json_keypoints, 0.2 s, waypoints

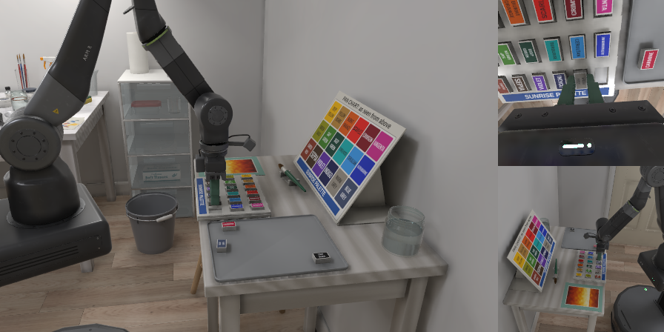R 426 -150 832, 0 1 -100, -41 -91 0, 19. Base. Camera 2 -936 1292, 51 77 -39, 83 -55 2
{"arm": {"points": [426.3, -150.7, 951.8, 434.0, -132.1, 831.9, 417.7, -167.9, 831.7]}, "base": [0.0, 0.0, 0.000]}

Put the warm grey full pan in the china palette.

{"arm": {"points": [425.7, -149.1, 948.0, 437.0, -125.1, 827.8, 414.5, -174.6, 828.1]}, "base": [-0.2, 0.1, 0.000]}
